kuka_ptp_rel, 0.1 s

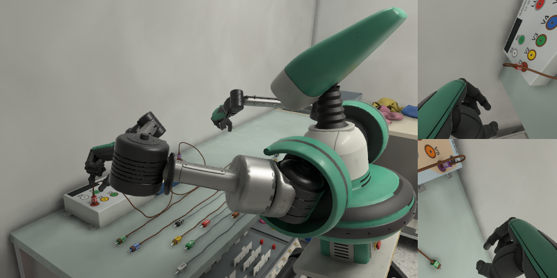R joints 98 63 -82 106 38 -85 26, 595 -375 971, 4 -64 -77, 100 5 1, 11, tips 15 28 125, 16 65 126, 7 44 75, -10 40 66, -21 39 59. L joints 120 45 -108 102 50 -92 48, 593 279 977, -3 63 -77, -100 -7 -2, 11, tips 15 -28 124, 15 -66 125, 6 -43 74, -10 -40 66, -21 -39 60. Torso joints 192. Base. Camera -140 794 1419, 54 -77 -34, -82 -58 2

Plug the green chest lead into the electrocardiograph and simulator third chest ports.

R: PTP_REL {A1 0.42, A2 0.59, A3 -0.58, A4 0.34, A5 0.14, A6 0.16, A7 -0.24}
R: GRIP(10.6)
L: PTP_REL {A1 0.00, A2 0.03, A3 0.03, A4 0.16, A5 -0.03, A6 -0.12, A7 0.08}
L: GRIP(11.2)
